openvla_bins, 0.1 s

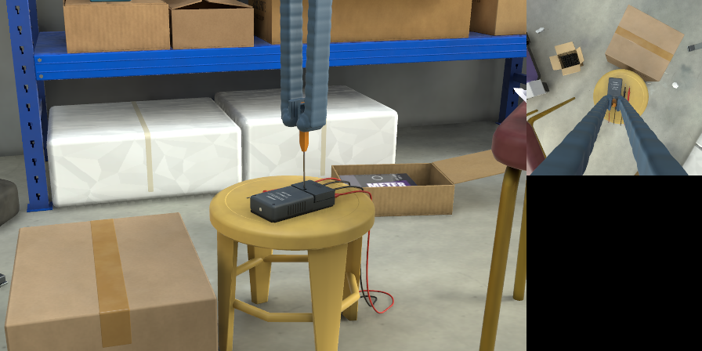R 66 -102 1139, 0 95 32, -58 -26 77, 13. Camera 700, 0 -95 -32

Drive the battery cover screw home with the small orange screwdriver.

128 128 128 128 98 118 9
